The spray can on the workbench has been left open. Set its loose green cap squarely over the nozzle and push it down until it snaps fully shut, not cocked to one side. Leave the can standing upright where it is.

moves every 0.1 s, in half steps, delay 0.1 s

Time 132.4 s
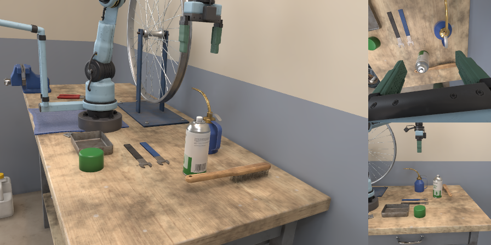C518 R513518483500600500588500548094

hold
R487508494
R469520483
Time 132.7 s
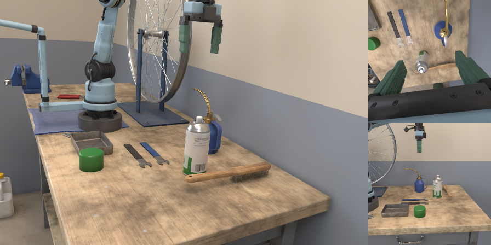C518 R513518483500600500588500548094

R446534471
R430546462
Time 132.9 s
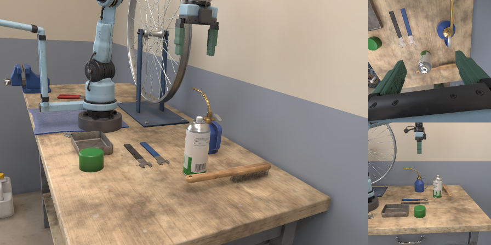C518 R509521481500600500588500548094

R418552457
R415554454
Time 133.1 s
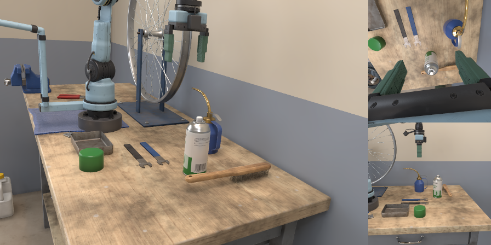C518 R501526477501600500588500548094

R415554454
R415554454
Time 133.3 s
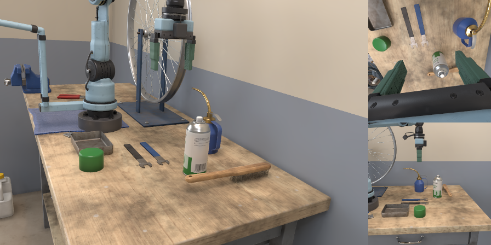C518 R490534471501600500588499548094

R416554456
R415554454
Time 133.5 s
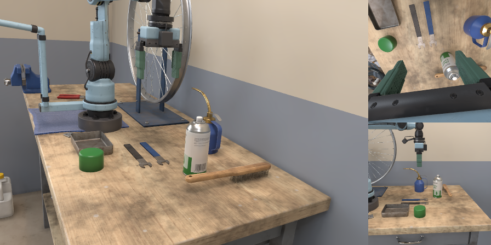C518 R483538467501600500588499548094

R417552454
R417554454
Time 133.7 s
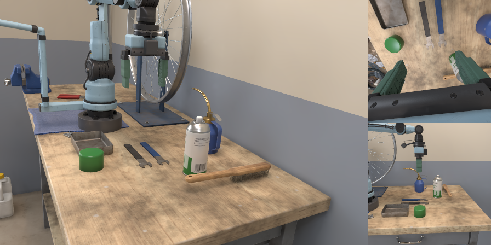C518 R473545462501600500588499548094

R418556456
R418558457
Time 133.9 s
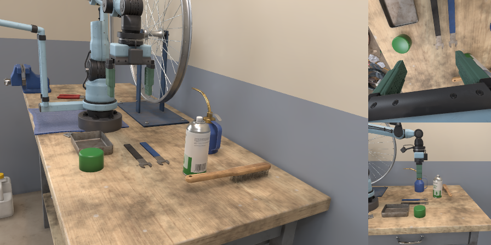C518 R466549458501600500588499548094

R421566459
R428572461
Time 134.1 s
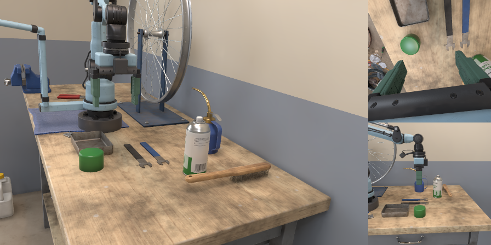C518 R458556454501600500588499548094

R440578465
R453580473
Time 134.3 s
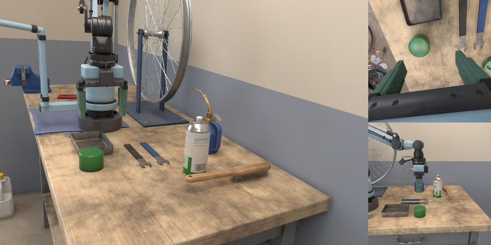C518 R450564450501600500588499548094

R469572483
R484560490
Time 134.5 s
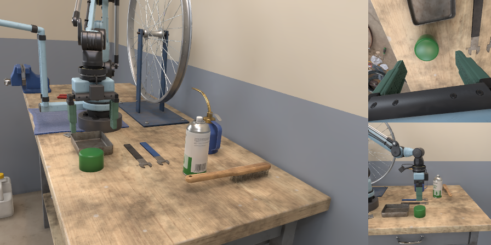C518 R446572447501600500588499548094

R495538497
R498516501
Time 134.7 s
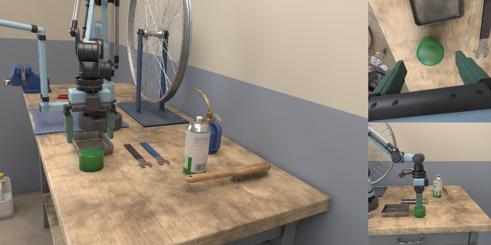C518 R445578447500600500588500548094

hold
hold
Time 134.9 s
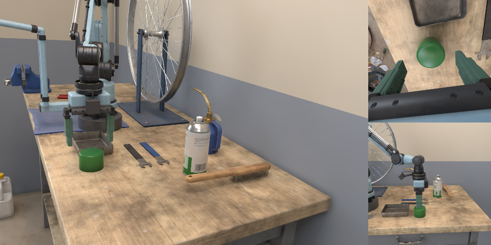C518 R445579447500600500588500548094

R502522499
R504546499
R504558499
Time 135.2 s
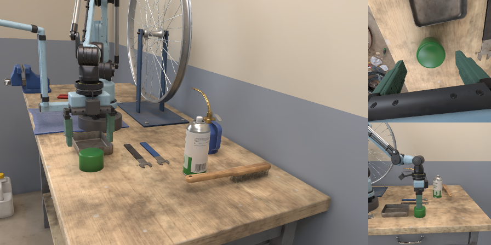C518 R445580447500600500588500548094

R502556499
R500548500
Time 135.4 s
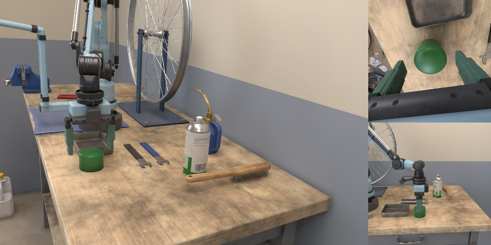C518 R445586446500600500588500548094

R500536500
R500518500
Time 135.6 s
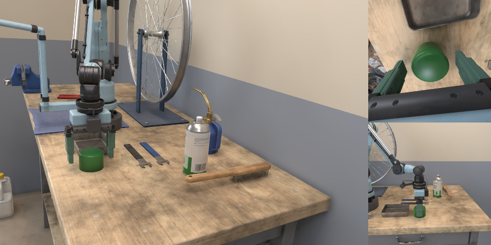C518 R445592446500600500588500548094

hold
hold
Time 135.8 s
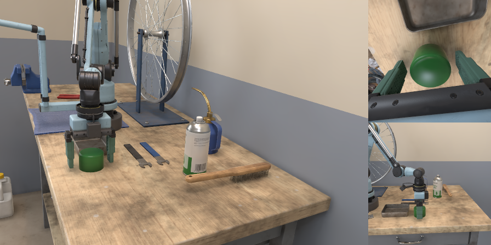C518 R445594446500600500588500548094

R500500500500500500460
R500500500500500500460
R500500500500500500460
hold
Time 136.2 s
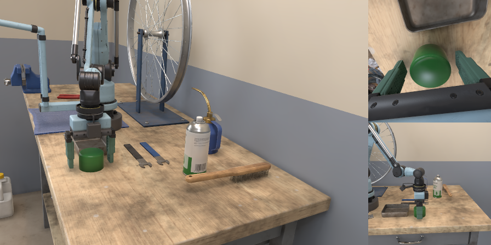C518 R445594446500600500588500548094

R500500500500500500460
R500500500500500500460
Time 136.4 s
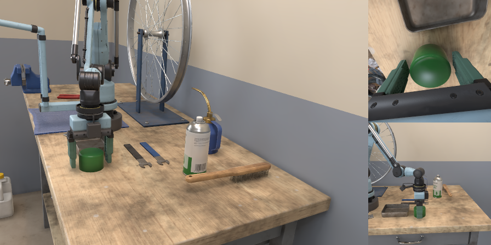C518 R445594446500600500588500548076

R500500500500500500490
R500500500500500500490
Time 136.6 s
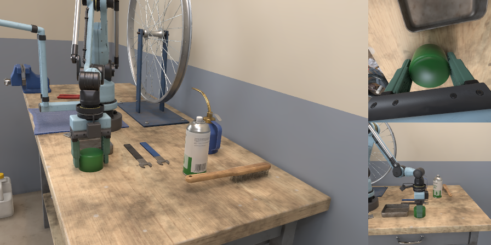C518 R445594446500600500588500548066

R500496500500500500490
R503478501
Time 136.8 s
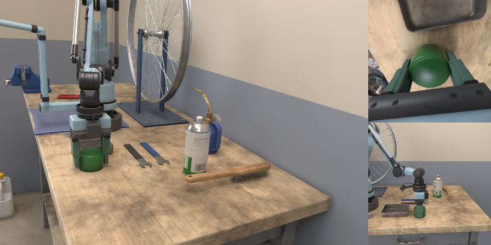C518 R445594446500600500588500548065

R504458501
R513434500
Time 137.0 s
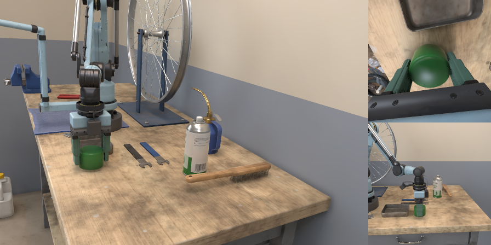C518 R446590447500600500588500548065

R523418501
R539412502
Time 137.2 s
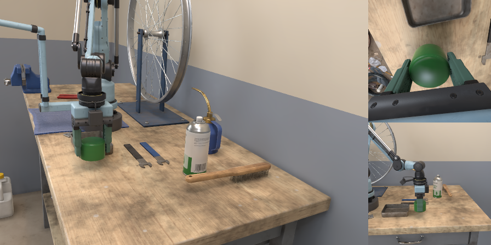C518 R447584446500600500588500548065

R551414502
R566422501
